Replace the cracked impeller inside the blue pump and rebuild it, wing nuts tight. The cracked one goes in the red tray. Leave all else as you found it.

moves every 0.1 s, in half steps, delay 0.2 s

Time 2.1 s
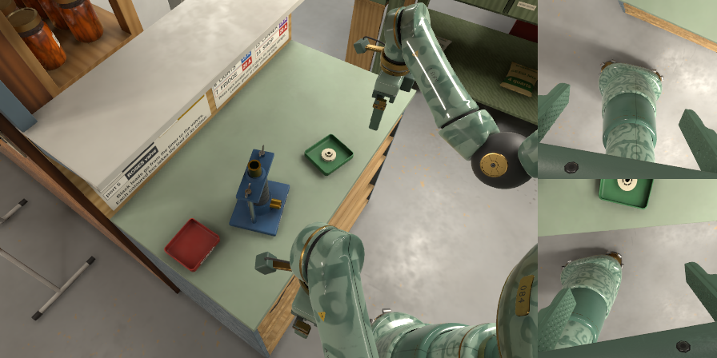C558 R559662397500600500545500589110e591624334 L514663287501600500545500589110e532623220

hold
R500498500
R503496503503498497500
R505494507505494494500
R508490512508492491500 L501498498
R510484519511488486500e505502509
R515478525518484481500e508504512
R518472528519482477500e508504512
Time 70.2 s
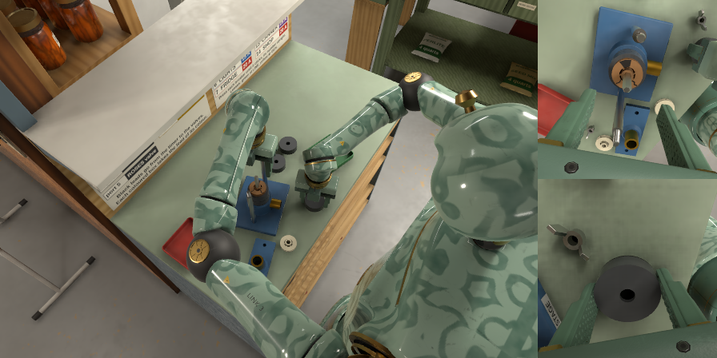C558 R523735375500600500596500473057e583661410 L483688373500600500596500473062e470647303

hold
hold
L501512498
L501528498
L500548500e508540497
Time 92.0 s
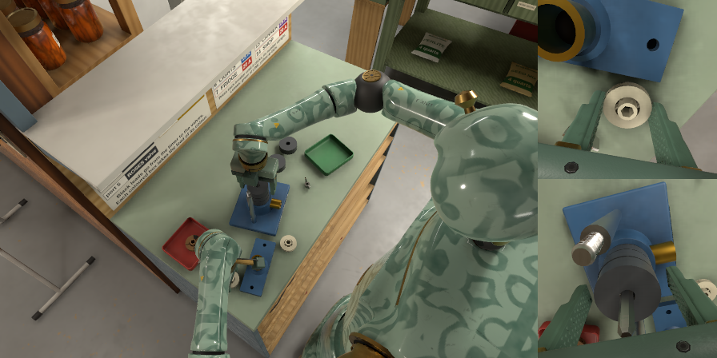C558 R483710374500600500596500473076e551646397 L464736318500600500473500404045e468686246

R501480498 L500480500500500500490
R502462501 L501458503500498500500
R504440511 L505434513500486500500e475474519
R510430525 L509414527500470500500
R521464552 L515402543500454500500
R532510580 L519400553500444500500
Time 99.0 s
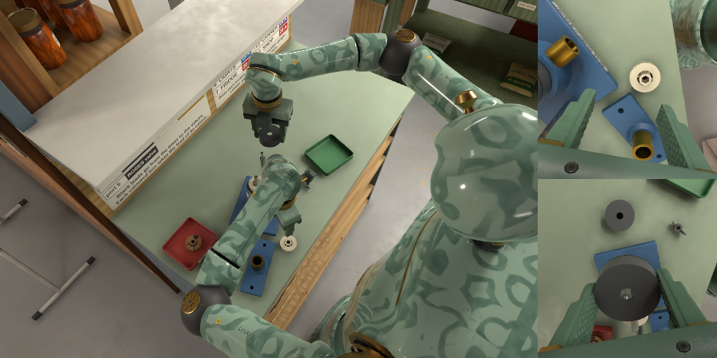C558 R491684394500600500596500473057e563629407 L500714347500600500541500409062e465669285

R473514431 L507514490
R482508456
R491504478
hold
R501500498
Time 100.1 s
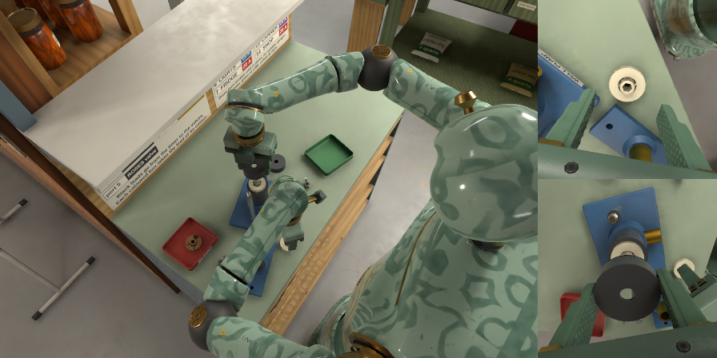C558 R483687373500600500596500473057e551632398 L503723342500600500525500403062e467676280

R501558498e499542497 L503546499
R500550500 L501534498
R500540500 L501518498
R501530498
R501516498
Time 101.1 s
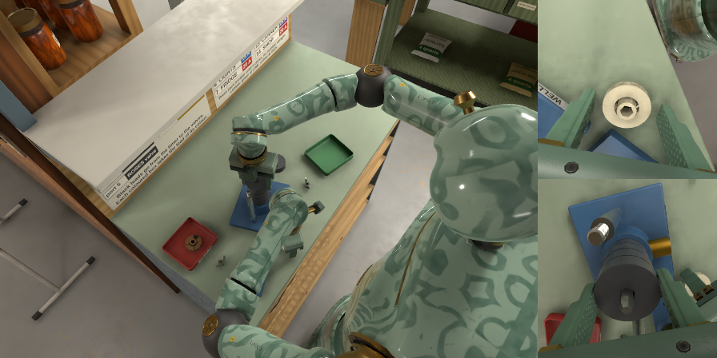C558 R483705373500600500596500473057e551643398 L503736342500600500525500403062e472683277

L500498500500500500460
L500498500500500500490
R502490501 L500488500500500500490
R502472501 L501472498500500500490
R506468516500506500500 L498446504499496502500e487472514
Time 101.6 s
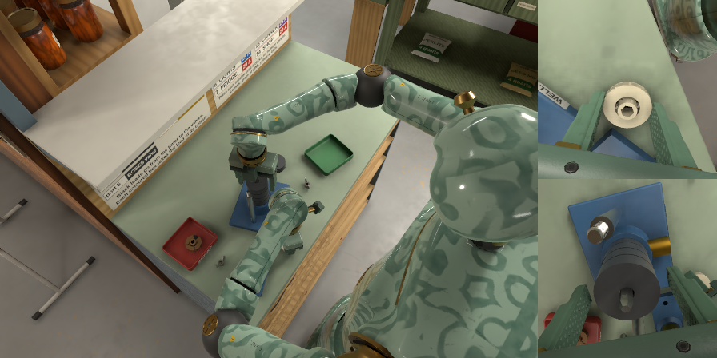C558 R483704373500600500596500473076e551643398 L503736342500600500525500403045e472683277

R514482540500518500500 L495420511499486502500e477454524
R523508567500528500500 L487402523500470500500e471434537
R529538583500534500500 L478398536498454499500
R529556587500536500500 L468402549498442499500
R531562588500536500500 L463408558500436500500
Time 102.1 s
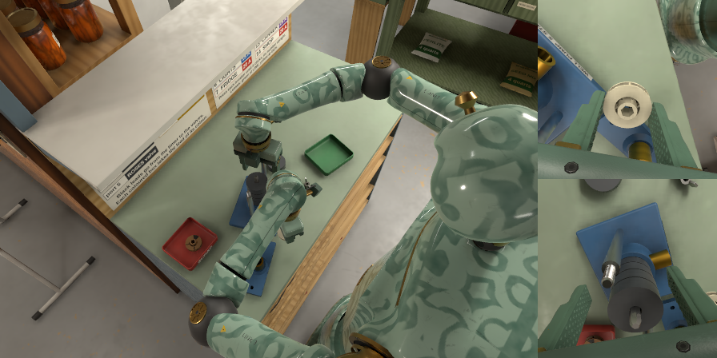C558 R486702383500600500592500460076e555641401 L501718346500600500539500408045e467674282

R531558584500534500500 L458416564502434501500
R529554578500532500500 L454424571502434501500e509430546
R523544567502528501500 L454432573501436498500e518440546
R517532548502520501500 L456440568501442498500e521446544
R509518527502510501500 L462452555502454501500
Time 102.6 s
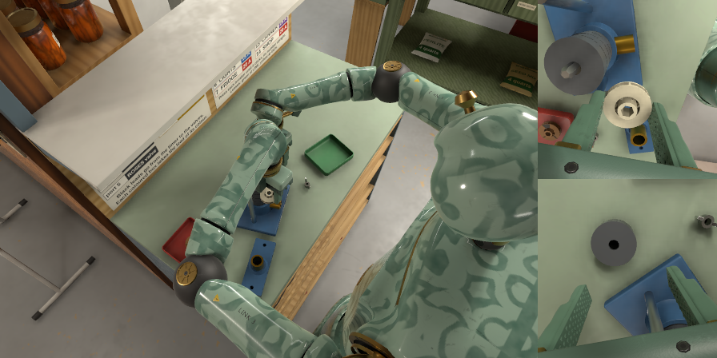C558 R493717405500600499575499434076e564649406 L490696362500600499583500445045e464652294

R505506509500504500500 L475466539501468503500
L485480522502482501500
L494492508502492501500
hold
R498498499 L501500498
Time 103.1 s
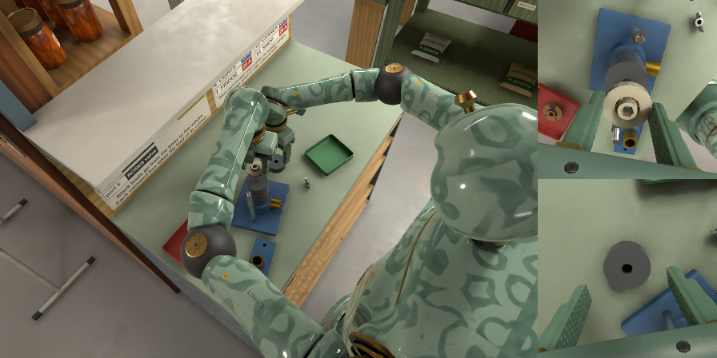C558 R495720410500600499570500429076e566651407 L483686373501600500596499473045e469642303

hold
hold
R501512498 L501516498500502500500
R501526498 L501534498
R501542498 L500540500500502500500
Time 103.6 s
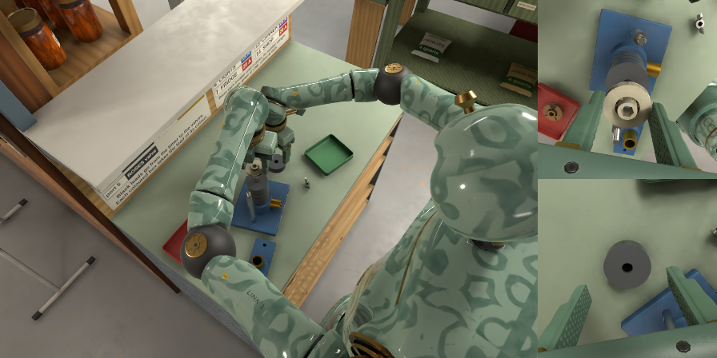C558 R495720410500600500570500429076e566651407 L482686373500600500596500474045e469641303

R500550500 L500532500
R500546500 L503528499
R501536498 L501528498
R501526498 L500532500
R501522498 L501536498
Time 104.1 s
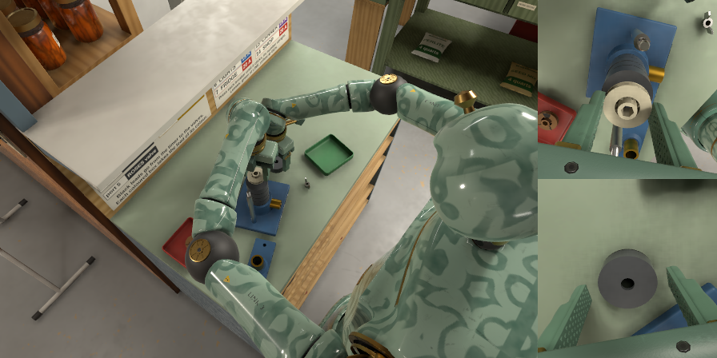C558 R495731410500600499570500429076e565657404 L483695373500600500596500473045e470647303

L501542498
R499504502 L501538498
R499500502 L501528498
L501524498
L501510498
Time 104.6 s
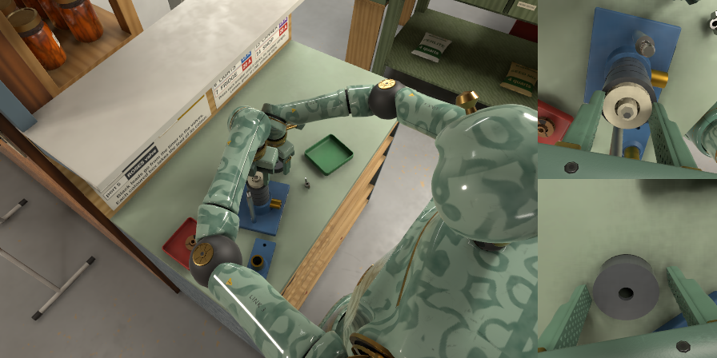C558 R495735409500600500570500429076e564659403 L482700373499600501596501472045e470651302

L501498498
L501496498
hold
hold
hold
R501498498500500500476 L501494498498500499533
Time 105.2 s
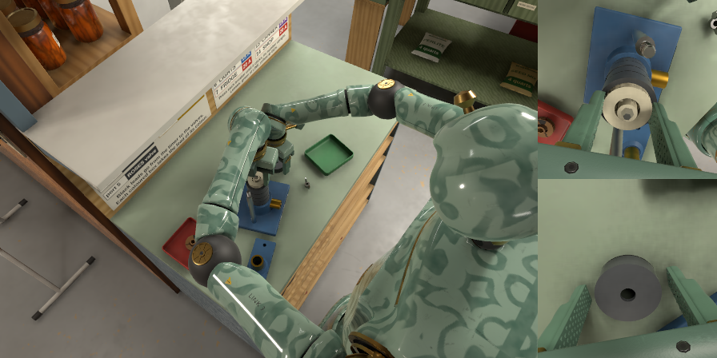C558 R495735410500600500570500429076e564659403 L482701373500600500596500472045e470651302

hold
hold
hold
R500498500 L500498500
R500484500500500500493e504500502 L501484498
R501464498 L501472494
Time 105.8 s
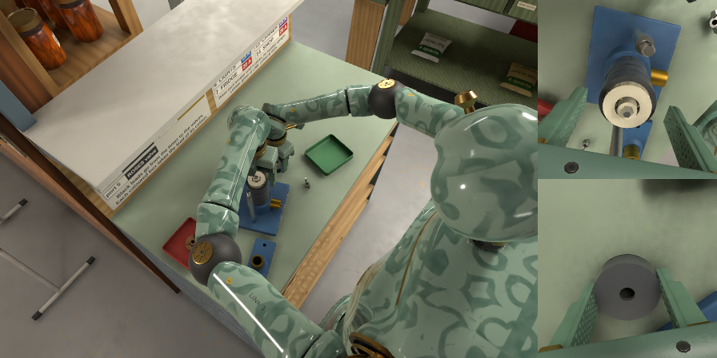C558 R495735410500600500570500429057e564659403 L482700373500600499596500472078e470650302

R501438498 L501476470
R501418498500500500504 L499494442
R499402497500498500500 L499520420
R499396493501496498500 L499542411e457540424
R497394488501492498500 L501552407
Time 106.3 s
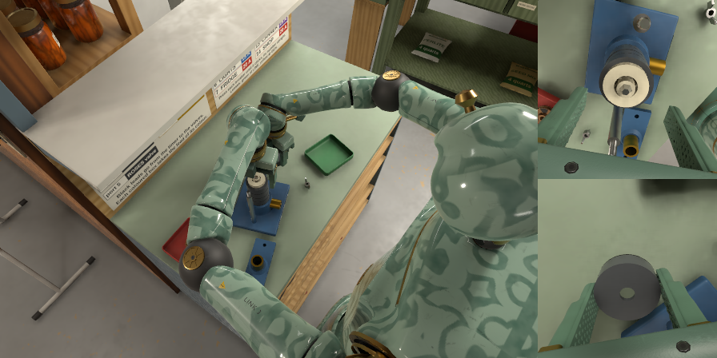C558 R495724410500600500570500429057e566654406 L482696368500600500596500472078e466648298

R494396480500486500500 L500554409500498500500
R492398471500480500500 L501556407
R489404463498476499500 L501556407
R483414447498472499500 L500552413
R478428431500468500500 L500546422
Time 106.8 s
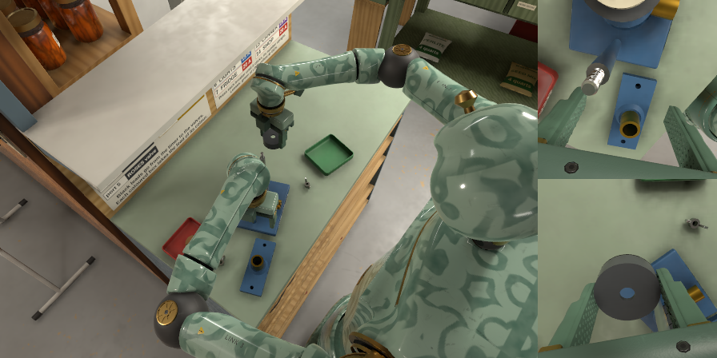C558 R493697406499600500577501436057e566639409 L482708345499600500596501473078e456658277

R474458416501466498500 L499534442498498499500
R469486407500468500500e457496470 L499522460
R470508410500472500500e458510468 L501510480
R475514419500476500500e459514469 L501504494
R480512439500482500500e467510475
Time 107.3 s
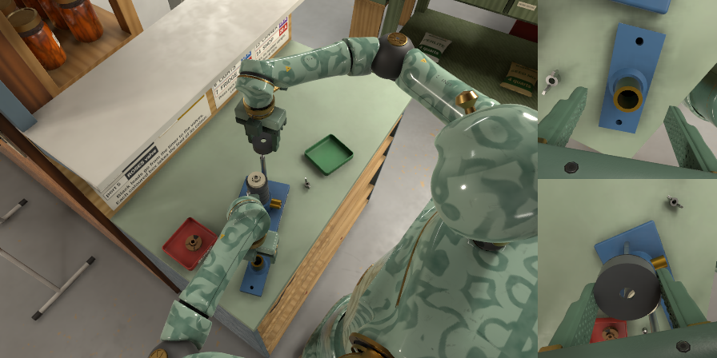C558 R487682387500600500591500459057e558629404 L482719327500600500597500474078e454664261

R487510458497488501500e479508483
R494504480
R499500493
hold
hold
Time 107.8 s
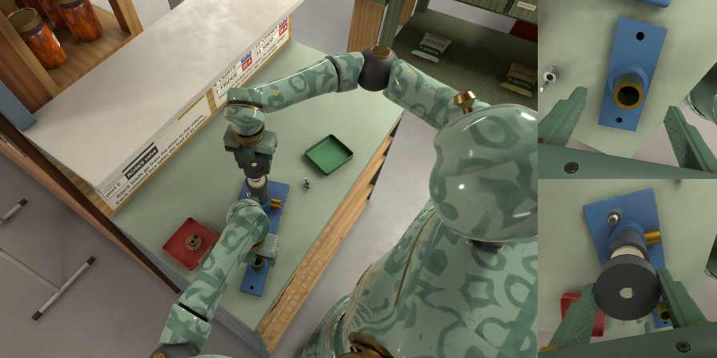C558 R483685373500600500596500473057e551632398 L482719326500600500597500474078e454664260

L500514500
R502502501 L502528501
R500518500 L502548501e517538493
R500536500 L502558501
R500548500 L500556500
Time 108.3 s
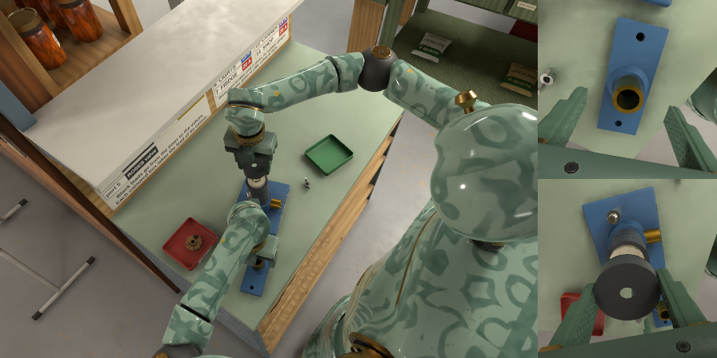C558 R483686373500600499596500473057e551632398 L482722327500600499597500474078e455666260

R500550500 L500544500
R500544500 L503532499
R503532499 L503524499
R503516499
L500504500
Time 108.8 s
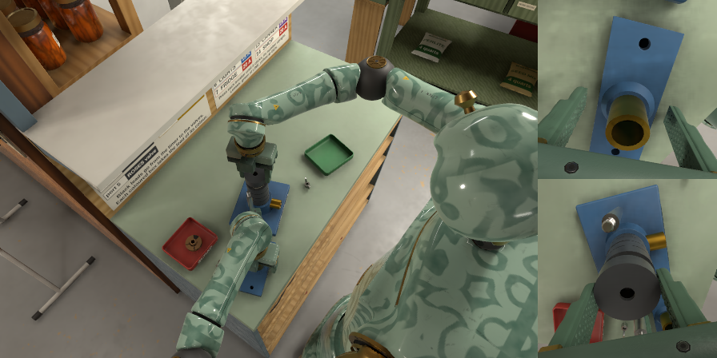C558 R482696373500600499596500473057e551638398 L482734327500600499597500474078e459674259

hold
hold
R500500500500500500517 L500498500500500500460
L500498500500500500460
L500498500500500500460
L500500500500500500490
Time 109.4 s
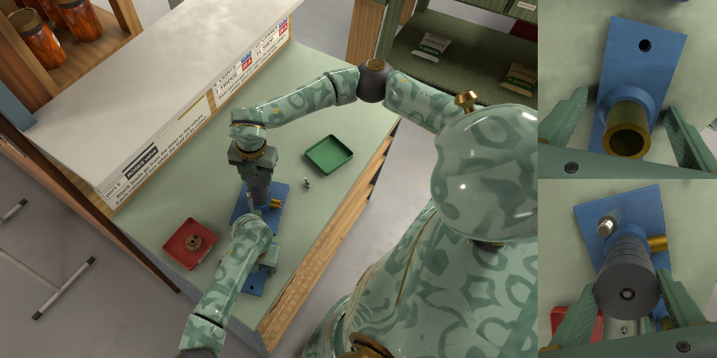C558 R483699373500600500596500473057e551640398 L482737327500600499596500474063e459675259

L501500498500500500490
L501500498500500500490
R500496500 L501496498
R501480498 L500480500
R506460501502498501500 L500458500
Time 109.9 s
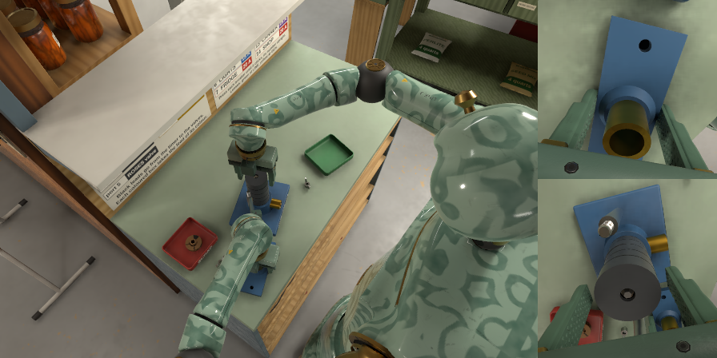C558 R483699374500600500596500473074e551640398 L482737327500600499596500474058e459675259

R526440510502490501500 L500424500
R551438523500482500500 L504396502
R575470534498474499500 L507380508
R587512540499466497500 L515380516
R586552537501464498500e576530545 L529392532
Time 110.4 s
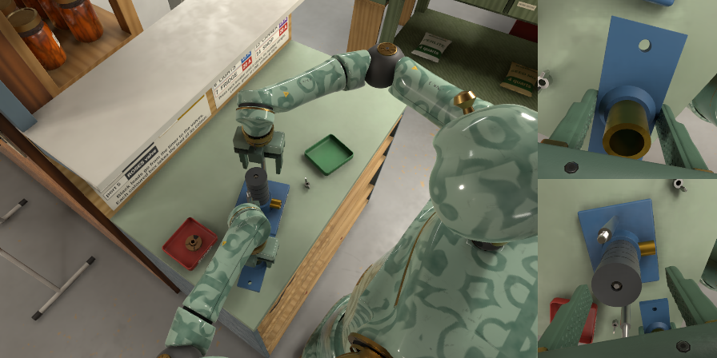C558 R487689376499600500598501479074e555633402 L482724326500600499597500474058e455668260

R579572534500466500500 L544402548
R576584532498468499500 L546414566e512446586
R573582533498468499500 L539420581502502501500e524450589
R563584526501472498500 L516432590e529456583
R549582519501478498500 L491438596e532460576
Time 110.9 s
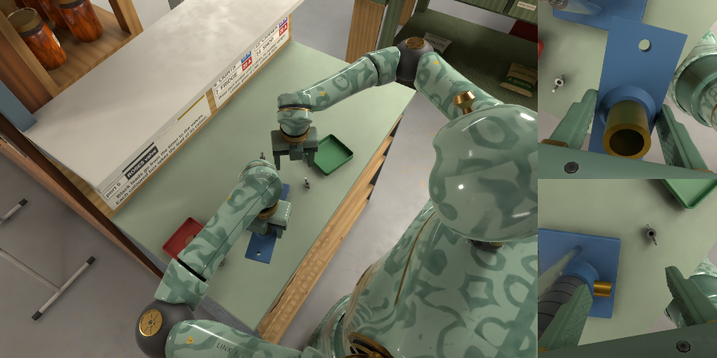C558 R509703386500600500599500512074e575639413 L490697338500600499597499474058e453650275

R528568511500486500500 L472444600e536464568
R513546506 L466450599e539466566
R504524500 L465462594
L471478584
L480502555
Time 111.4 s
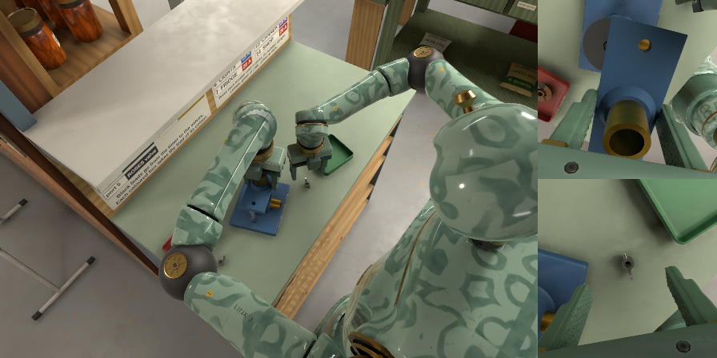C558 R518721390500600500597500526074e584647415 L486684363500600499596499473058e462641295

L491520522
L496518503
hold
L499496497500500500500
hold
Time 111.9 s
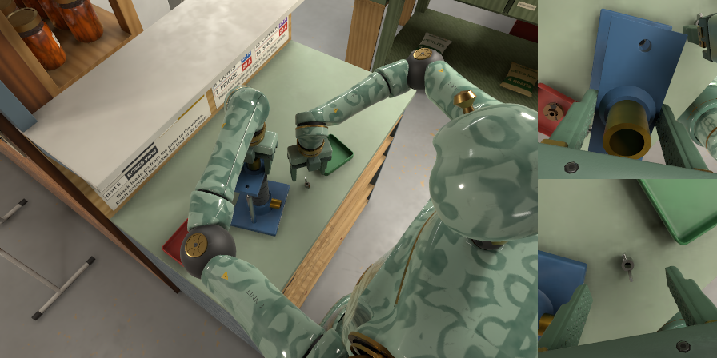C558 R518721390500600500597500525074e584648415 L482686373500600500596500473058e469642303

hold
L501498498
L503500499
L504504502
L504504502
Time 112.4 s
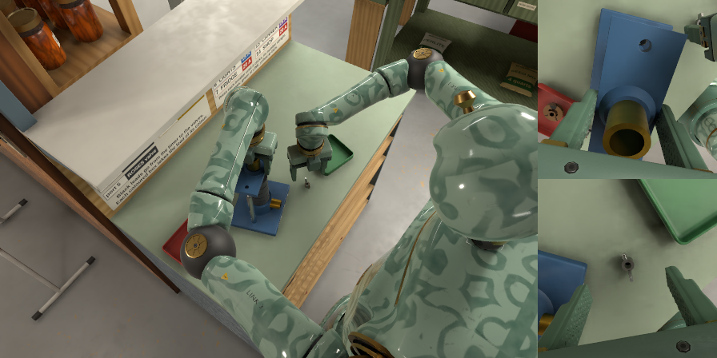C558 R518721390500600500597500525074e584648415 L482687373500600500596500473058e469642303

L503504499
L501504498
L499506497
L501506498
L501506498
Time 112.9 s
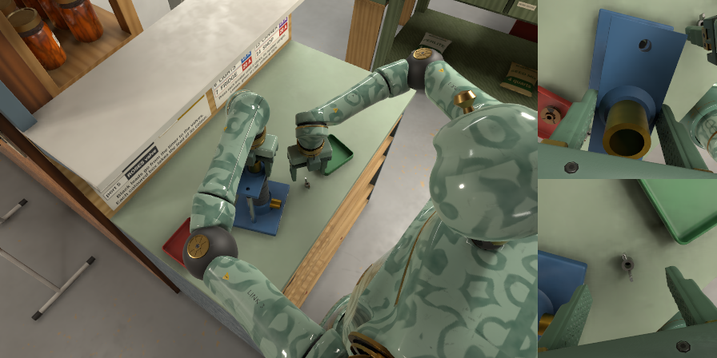C558 R518721390500600500597500525074e584648415 L483690374500600500596500473058e469644303

L503504499
L501504498
L501504498
L501506498
L503506499
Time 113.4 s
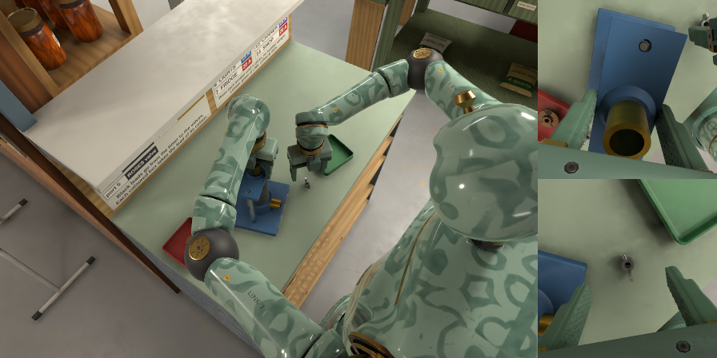C558 R518721390500600500597500525074e584648415 L483693374500600500596500473058e470646303

L503506499
L501506498
L501506498
L501494498
hold
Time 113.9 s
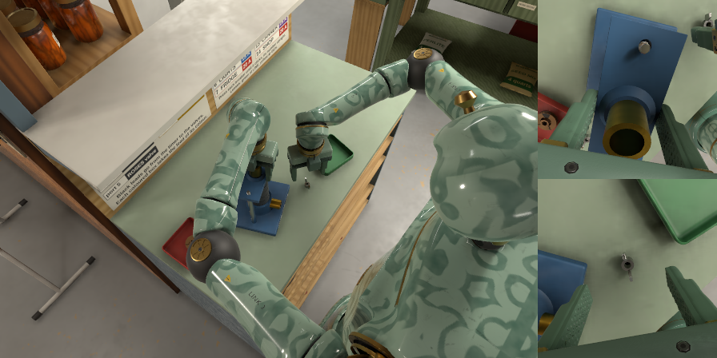C558 R518721390500600500597500525074e584648415 L483695374500600500596500473058e470647303

hold
hold
hold
hold
R501498498500500500460 L501498498500500500518
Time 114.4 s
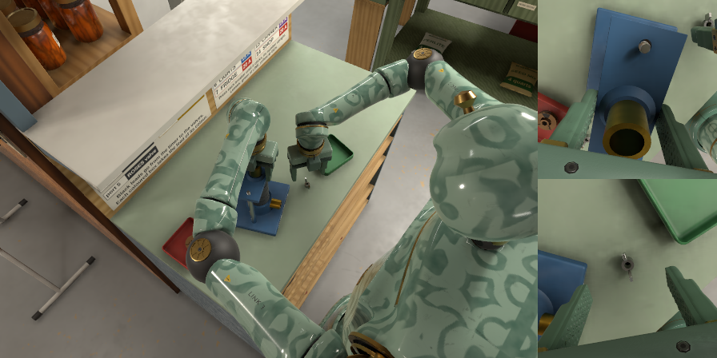C558 R518721390500600500597500525074e584648415 L483695374500600500596500473058e470647303

R501498498500500500460
R501498498500500500476
hold
hold
hold
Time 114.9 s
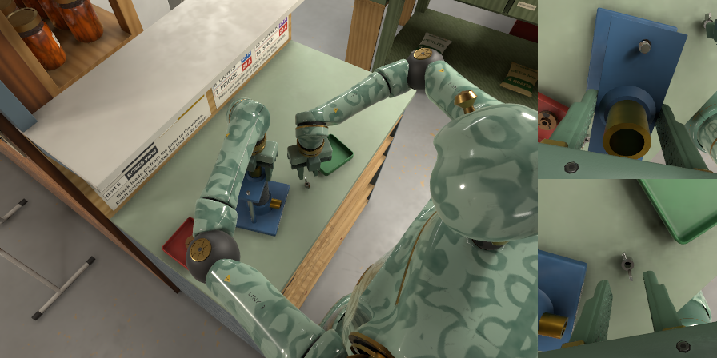C558 R518721390500600500597500525032e584648415 L483695374500600500596500473058e470647303

hold
R500508500 L501488498
R500520500500498500500 L499470497
R503536499 L488458479
R503548499500498500500 L473458454
R501548498500498500500 L458472426
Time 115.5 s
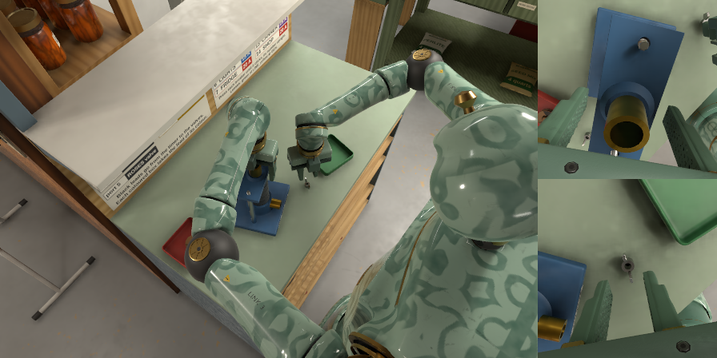C558 R518723390500600500597500526032e584649415 L483692373500600500596500473076e469645303

R499540497 L447492412
R501530498 L447518408
R501524498 L450538411e459536411
R502514501 L455560423
L462576433
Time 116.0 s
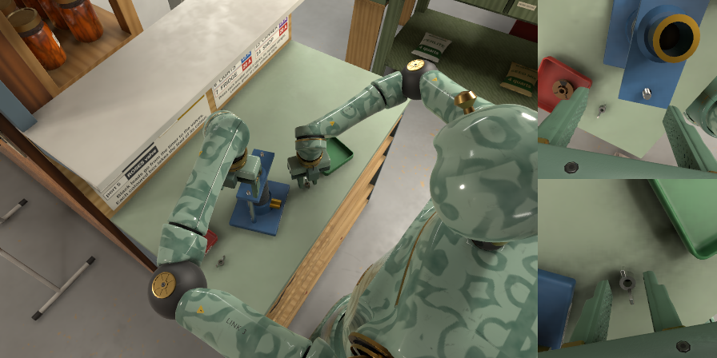C558 R518734390500600499596500527032e583655413 L472688356500600500596500473076e456643286

L465586439
L468588442
L469586445
L471580450
L475564459
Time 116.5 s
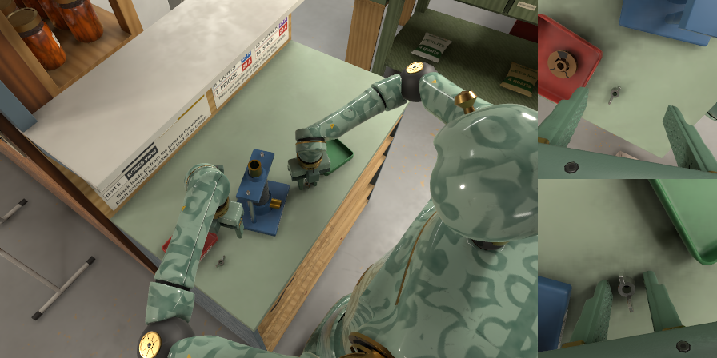C558 R518736390500600500596500527032e583656412 L462707338500600500596500473076e452657267

L483544472
L493524483
hold
hold
L500498500
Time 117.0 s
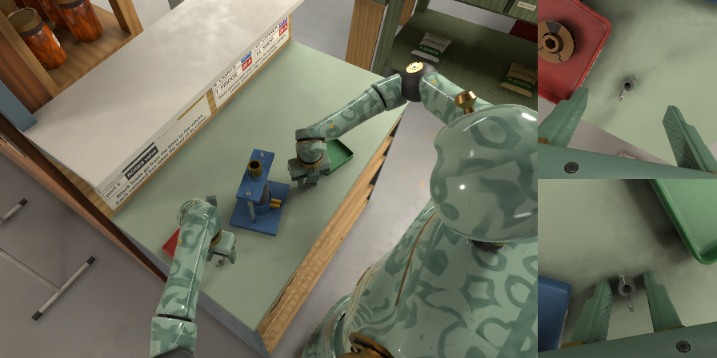C558 R518736390500600500596500527032e583656412 L456722329500600500596500473076e454666257

R501498498500500500467
hold
hold
R500500500
hold
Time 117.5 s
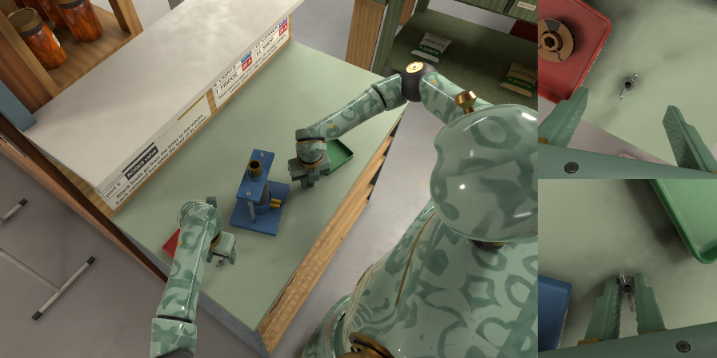C558 R518736390500600500596500527015e583656412 L456722329500600500596500473076e454666257

R500488500
R500470500
R500446500
R501424498
R498406499500502500500
R494398499500504500500
R483398498500510500500
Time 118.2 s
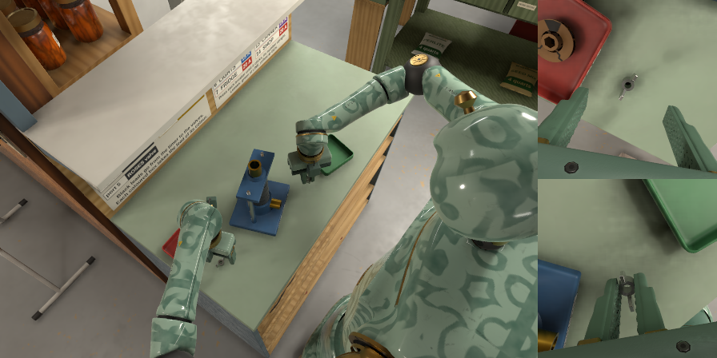C558 R518726390500600500596500527015e584650414 L456722329500600500596500473076e454666257

R468402498501518498500
R452408494501526498500
R438414495500532500500
R431420496500538500500
R428422496500540500500
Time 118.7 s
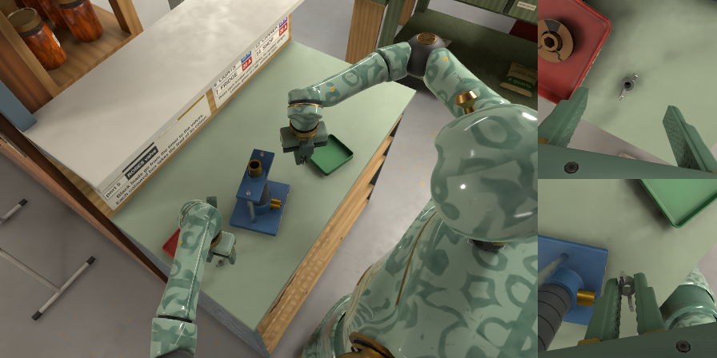C558 R513702390500600500598500517015e579637415 L456722329500600500596500473076e454666257

R427438496500538500500
R426456493501534503500
R438476495502526501500
R454490498502518501500
R474498499499510502500
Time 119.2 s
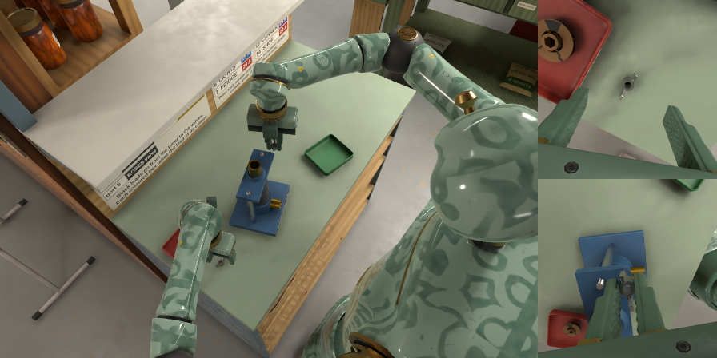C558 R493683388500600499598500482015e563628407 L456722329500600500596500473076e454666257

R491500500499504502500
hold
hold
hold
hold
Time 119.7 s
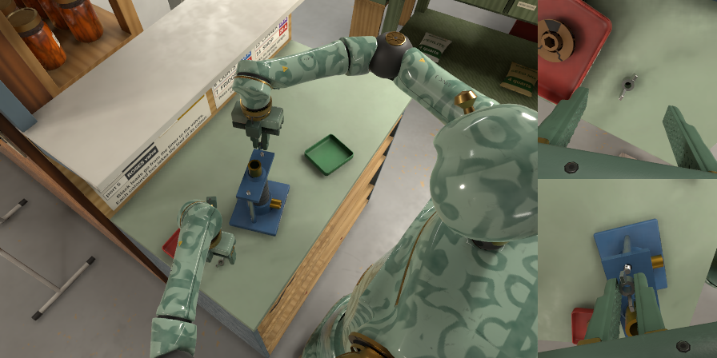C558 R487682388500600499596500473015e558628404 L456722329500600500596500473076e454666257

R501502498
R500504500
R500508500e502510501
R502508501e497514501
R502508501
R500510500
